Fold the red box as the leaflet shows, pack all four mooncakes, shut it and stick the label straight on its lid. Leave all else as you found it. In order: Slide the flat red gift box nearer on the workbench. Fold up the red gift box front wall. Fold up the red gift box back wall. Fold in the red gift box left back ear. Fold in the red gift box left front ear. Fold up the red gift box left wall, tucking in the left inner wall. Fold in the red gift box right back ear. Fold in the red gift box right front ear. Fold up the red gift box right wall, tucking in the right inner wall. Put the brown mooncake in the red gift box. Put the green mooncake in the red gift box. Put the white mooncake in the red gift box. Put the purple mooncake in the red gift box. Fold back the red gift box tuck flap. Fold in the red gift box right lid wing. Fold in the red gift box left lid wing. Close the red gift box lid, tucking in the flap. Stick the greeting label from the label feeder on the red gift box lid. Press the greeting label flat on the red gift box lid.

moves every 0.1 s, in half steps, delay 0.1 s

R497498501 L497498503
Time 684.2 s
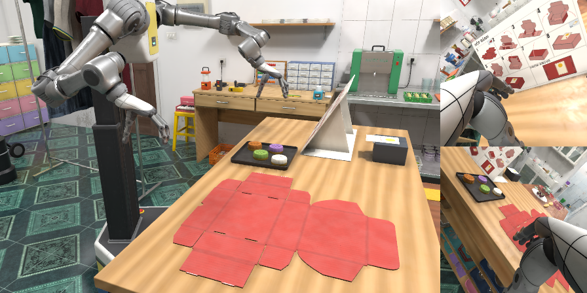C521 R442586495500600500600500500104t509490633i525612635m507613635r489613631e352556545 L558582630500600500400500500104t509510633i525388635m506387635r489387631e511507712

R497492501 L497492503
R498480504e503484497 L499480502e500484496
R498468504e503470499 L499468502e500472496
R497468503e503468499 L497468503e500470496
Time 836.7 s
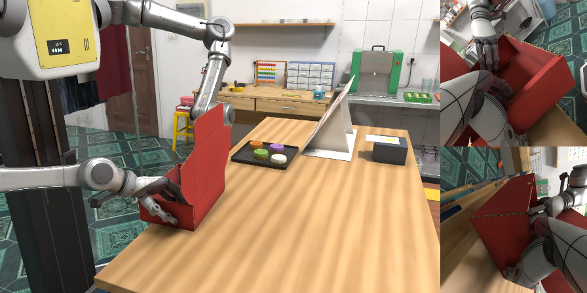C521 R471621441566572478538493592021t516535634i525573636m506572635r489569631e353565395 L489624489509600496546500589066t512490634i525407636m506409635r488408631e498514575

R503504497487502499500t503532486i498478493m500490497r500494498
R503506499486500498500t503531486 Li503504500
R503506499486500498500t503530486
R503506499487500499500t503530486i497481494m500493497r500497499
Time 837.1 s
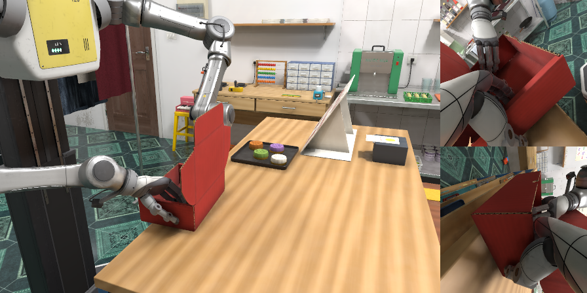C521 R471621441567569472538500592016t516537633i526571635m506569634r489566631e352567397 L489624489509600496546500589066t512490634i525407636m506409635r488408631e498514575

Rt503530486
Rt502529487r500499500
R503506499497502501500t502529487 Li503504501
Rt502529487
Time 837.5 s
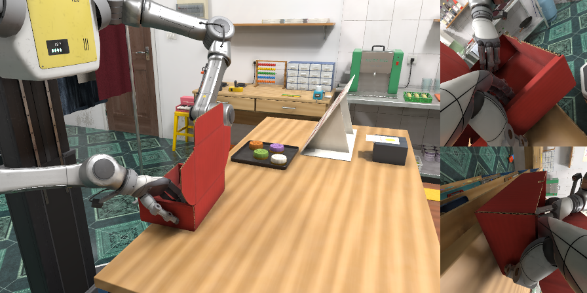C521 R471621441568567469538504592013t517539632i524568634m507567633r489564631e352568398 L489625488509600496546499589066t512490634i525408635m506409635r488408631e498514575

Rt502528487i499485495
R504504502t501524490i499488496m500496499
R504504502503498503500t500510497i499495499m500499500
R504502500509496504500t500499500i499501500m500501500r500501500 Li503504501
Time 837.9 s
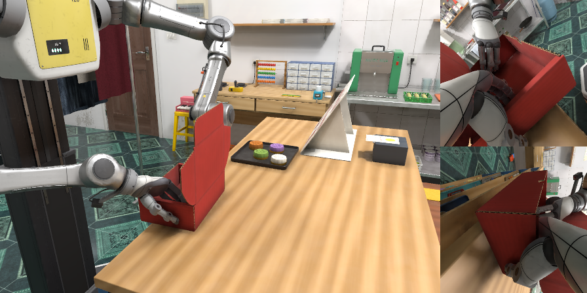C521 R471621440568567468539505592010t517540632i525567634m507566633r489564631e352568399 L489624488509600496546499589066t512490634i525408635m506409635r488408631e498514575

R504500500513494506500
R503498497513494506500t500499500i500502500m500502500r500502500
R503498499513496506500
R500496500515496506500t500498500i500503500m500503500r500503500
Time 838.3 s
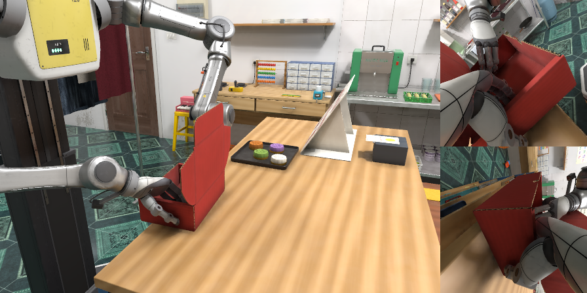C521 R472622440566571476535499594015t517537633i524569634m507567633r489566631e355564393 L489624488509600496546500589066t512490634i525408636m506409635r488408631e498514575

R501496498510496502500t500497499i500503500m500503500r500503500
R503498499i500502500m500501500r500503500
R504500500501500498500t499495501i500501501m500501501r500504500 Li502505500
R504500500499500497500t499494502m500502502r500505500
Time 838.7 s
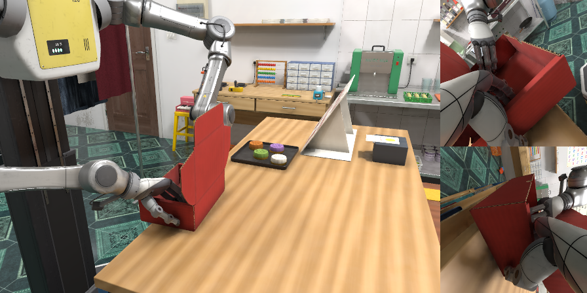C521 R472621440565573482533493594020t516535632i524572634m507571633r489569631e357560389 L489624488509600496546500589066t512490634i525408636m506409635r488408631e498514576

R504500500i501501501
R504498500497500497500t500498501r500500501
R504500502495500496500t501503500i501498500m500497500r500496500
R501502503491500496500t501505500i500496500m500495500
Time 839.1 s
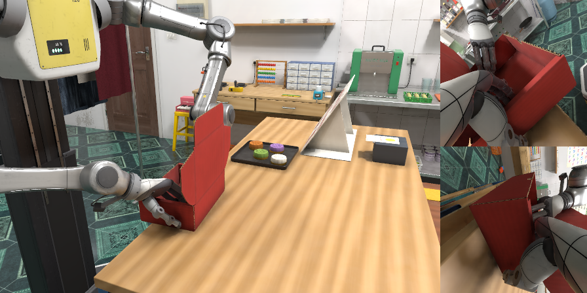C521 R473621439567572482533493594027t515529634i525573635m507572635r489574631e357561390 L489625488509600496546500589066t512490634i525408635m506409635r488408631e498514576

R501502503488500497500i500496500r500495500
R499502502487500499500t500503500i500496500m500495500r500496500 Li502505501
R499502502487500499500t500503500i500495500m500495500r500496500
R499502502487500499500t500503500i500501500m499500500r500495500
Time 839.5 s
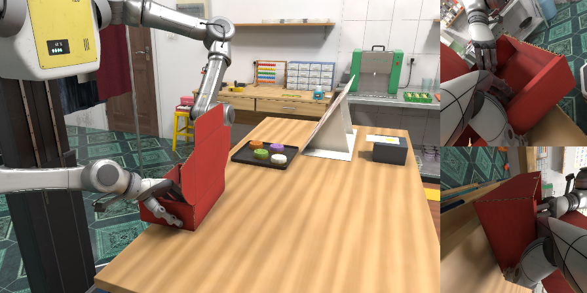C521 R474622439568569477533500594018t516534634i525569635m507567635r489568631e357563392 L489625488509600496546500589066t512490634i525408635m506409635r488408631e498514576

R499502502490502498500t500503501i500501500m500501500r500496500
R498502499t500503501r500495500
Rt501504500r500499500
Rt500505498i499496499m500498499
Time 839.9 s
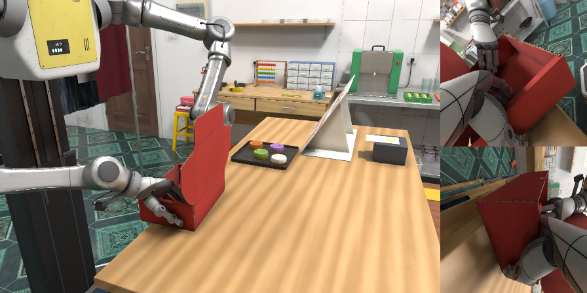C521 R474622440569567472534505594016t516537635i525570636m507567636r489563632e356565395 L489624489509600496546500589066t512490634i525408635m506409635r488408631e498514576

R500500500502500501500t501512496i499492498m500496498r500498499
R500498500511500500500t500504499i500497499m500498499r500499500 Li502506501
R499494497522498499500t500502500m500499500
Rt502516494i499491497m500496498r500497499
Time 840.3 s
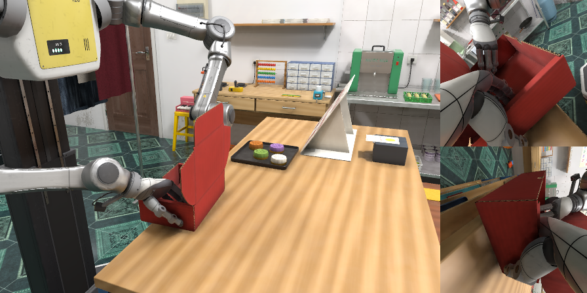C521 R473622440569568475534500594013t516538635i525569635m507567635r489564632e356564394 L489624489509600496546500589066t512490634i525408636m506409635r488408631e498514575

R500498500498500499500t503530487i498484495m499492497r500494498
R501502503487500501500t504535482i497481493m499489495r500492497
R500502504484500502500t504533483r500492497 Li502505500
R499502506489500500500t503531485i498487495m500493497r500492497
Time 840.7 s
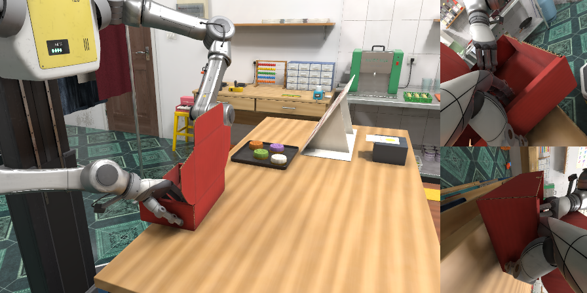C521 R473622439569568475533502594004t517543633i524563634m506563634r488563632e356564393 L489624488509600496546500589065t512490634i525410636m506409635r488408631e498514575

Rt503530485
R500500504498500499500t503530485
Rt503531484 Li502503501
Rt503531484
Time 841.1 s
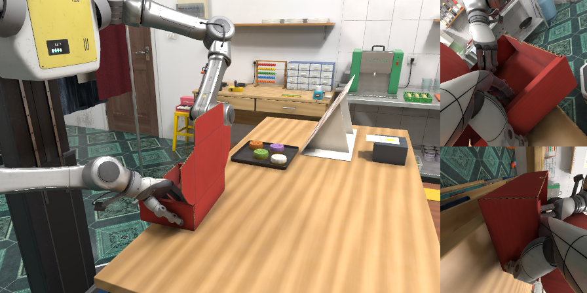C521 R473622439568567472533506594004t517543633i524563634m506563634r488562631e357564394 L489624488509600496546500589065t512490634i525410635m506409635r488408631e498514575

R500500504501502498500t502526488i498488496m500494498r500494498
R498498504512502499500t501511496i499495498m500498499r500498499 Li502502500
R498496504523500497500t500500501i500503501m500502501r500499500
Rt501514495i500496498m500498499r501497499
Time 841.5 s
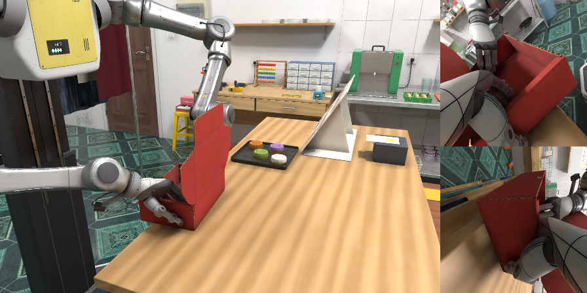C521 R473622439568569476533500594005t517542634i524563634m507563634r488563632e356564393 L489624489509600496546500589065t512490634i525409635m506409635r488408631e498514575

R500498504498500499500t503529487i499489496m500494498r501495498
R500502504485500500500t505536481i498484493m499491496r500493497 Li502502501
R501502507483500499500t504534482i498485494
R501502507489500500500t504534483r500494498
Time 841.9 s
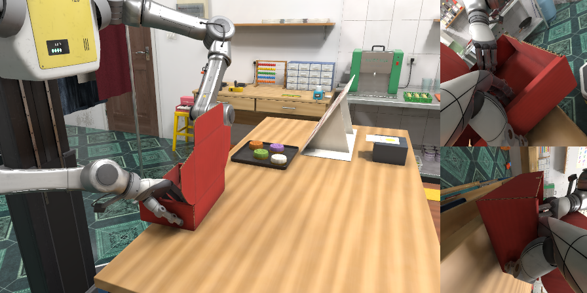C521 R473622439569568474533502594004t517543634i524562634m506563634r489563632e356564393 L489625488509600496546499589065t512490634i525409635m506409635r488408631e498514575

Rt504533483m500493497
R500500504498500499500t504534482 Li502502501
Rt504534482
Rt503529486i499487495m500494498 Li502501501
R500498504512500499500t501513495i500495498m500498499r500498499
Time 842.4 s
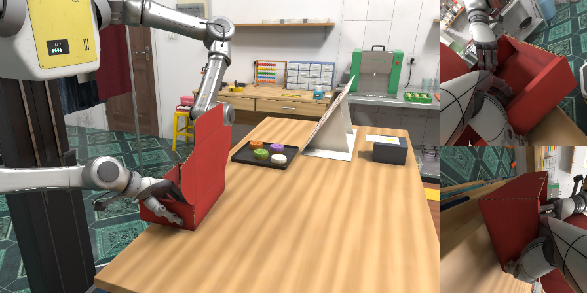C521 R473622439569567472533505594004t517543634i524562634m506563634r489562632e356564394 L489624489509600496546499589065t512490634i525409635m506409635r488408631e498514575

R499496502523500497500t500501500i501504501m500502501r500499500
Rt502516494i499497499m500498499r500497499
R500498504498500499500t504530487i498490497m500494498r500495498 Li502500501
R502500505485500500500t505537482i498484494m500491496r500493497
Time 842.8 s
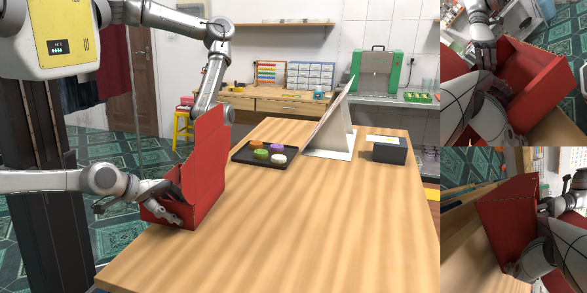C521 R473622439569569479533496594006t517541634i524563634m506563634r489563632e355563392 L489624489509600496546500589065t512490634i525409635m506409635r488408631e498514575

R501502507482500501500t505535482
R501502507488502501500t504535482
Rt504534483 Li502500500
R500502504498500499500t504535482i498486494
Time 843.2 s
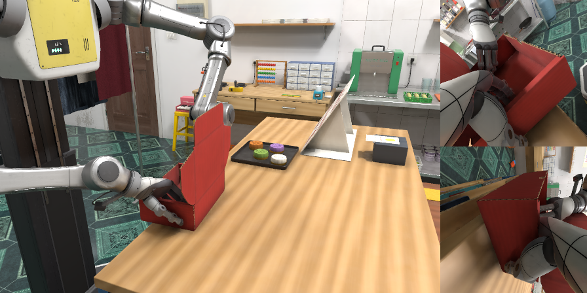C521 R473622439568567472534505594004t517542634i524562634m507562634r488562632e356564394 L489624489509600496546500589065t512490634i525409636m506409635r488408631e498514575

Rt505535482 Li502500500
Rt504533483i498487494m499493497
R499506502495500491500t503527488i499491496m499495498r500496498
R497512501490498483500t502522491i499494498m500497499r500497499
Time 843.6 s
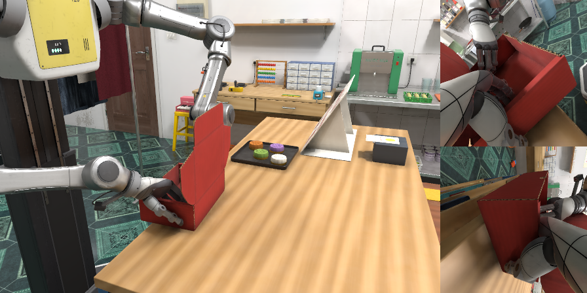C521 R473622439569566472533505594004t517542634i524562634m506562634r488562632e356565394 L489625489509600496546499589066t512490634i525409635m506409635r488408631e498514575

R497514501490498483500t502518493i500496499m500498499 Li502499501
R497514501t501516494
Rt501514495i500497499m500498499
Rt501513495r500498499
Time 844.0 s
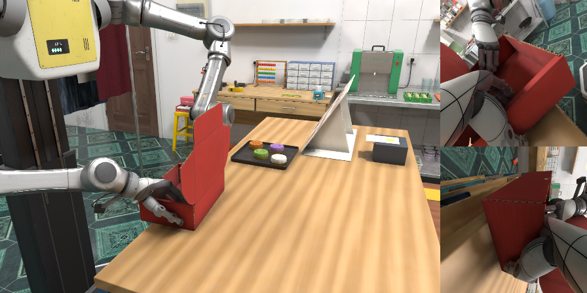C521 R473622440572563470534507594005t517542634i524563634m506563634r488561632e353567397 L489625489509600496546499589066t512490634i525408635m506409635r488408631e498514575

R497514501494498484500t501513496i500498500m500499500 Li502500501
R497514501491498476500t501512496
R496516500493498477500t501512497
R496516498t501512496i499499499
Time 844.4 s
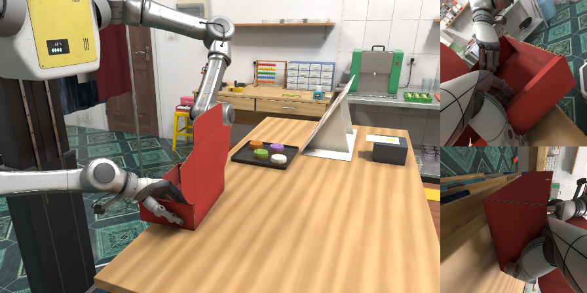C521 R473622440574560468534507594006t517540634i525563634m506562635r488561631e352569399 L489624489509600496546500589066t512490634i525408635m506409635r488408631e499513575

R497518497494496480500t501512496
R497518497493494477500t501512496 Li502501501
R496518498493494477500t501512496i500499500
Rt501512496
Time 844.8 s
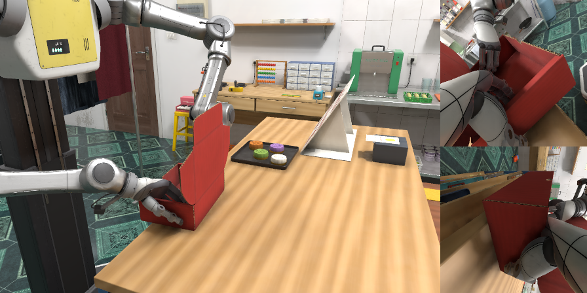C521 R473622440574559468535508594006t517540635i524563634m506562635r488561631e351569400 L489624489509600496546500589066t512490634i525408636m506409635r488408631e499513575

R499516497499496487500t501512496
R501514498503496497500t501512496
R503510499509496504500t501512497
R505504498511498509500t501512497
